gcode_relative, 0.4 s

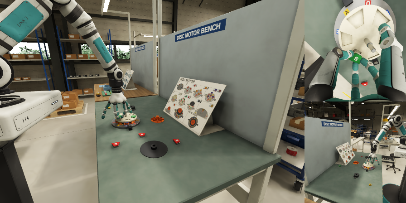R 417 319 67, 0 0 -100, 33 -94 0, 24, tips 0 -19 146, 89 -29 145, 12 18 147, -11 16 146, -89 -29 145. Base. Camera 478 -500 389, 17 94 -28, 98 -19 -1

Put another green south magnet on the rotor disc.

G91 G1 X-0.3 Y-0.1 Z-9.2 A0.0 B0.0 C0.8 S8.8
